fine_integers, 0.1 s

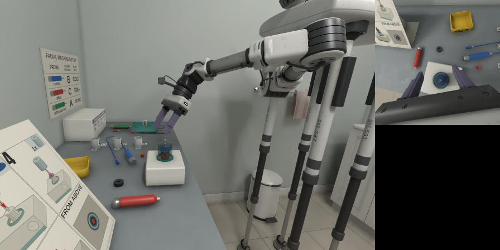R 740 105 188, 53 20 -82, 34 -94 0, 70. Base. Camera 791 715 367, -22 -94 -26, -98 21 5
74007,10462,18785,-28607,-5087,-8866,6997,0,0,0

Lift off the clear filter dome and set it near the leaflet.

71563,9758,20027,-27933,-4970,-10370,6997,0,7,-1
